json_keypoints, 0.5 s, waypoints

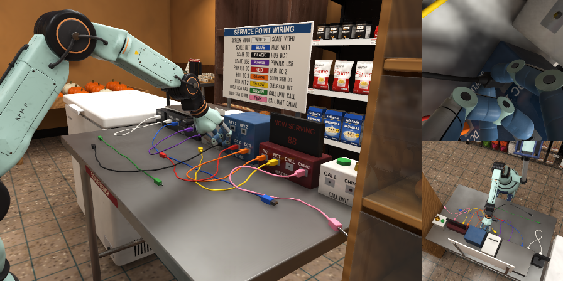R 670 64 846, 61 1 -80, 80 2 61, 18, tips 0 27 101, 12 0 142, -11 -1 141. Base. Camera 31 -738 1153, 57 77 -28, 81 -59 1
{"arm": {"points": [597.9, 61.9, 941.5, 655.5, 63.2, 834.6, 685.5, 63.9, 857.4], "thumb": [0.0, 27.4, 100.5], "index": [12.2, -0.1, 142.2], "middle": [-10.9, -0.8, 140.8]}, "base": [0.0, 0.0, 0.000]}

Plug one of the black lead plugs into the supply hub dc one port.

{"arm": {"points": [609.0, 64.6, 941.7, 672.4, 64.2, 839.2, 690.8, 64.0, 853.2], "index": [-6.9, -1.4, 132.7], "middle": [8.4, 0.5, 131.2]}, "base": [0.1, 0.1, 0.000]}
